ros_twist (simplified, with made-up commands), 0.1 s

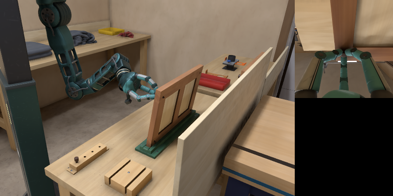R 286 -443 1042, 34 -93 -14, 84 23 50, 9, tips 0 -13 151, 11 6 151, -11 6 152. Base. Camera -241 -1106 1422, 54 73 -43, 81 -58 3

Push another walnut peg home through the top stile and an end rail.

twist: {linear: {x: -0.013, y: 0.038, z: 0.000}, angular: {x: -0.18, y: -0.05, z: -0.01}}
gripper: {position: 0.028}
thumb: {thumb_x: 0.000, thumb_y: 0.000, thumb_z: 0.000}
index: {index_x: 0.000, index_y: 0.000, index_z: 0.000}
middle: {middle_x: 0.000, middle_y: 0.000, middle_z: 0.000}
cmd_vel: {linear: {x: 0.000, y: 0.000}, angular: {z: 0.00}}
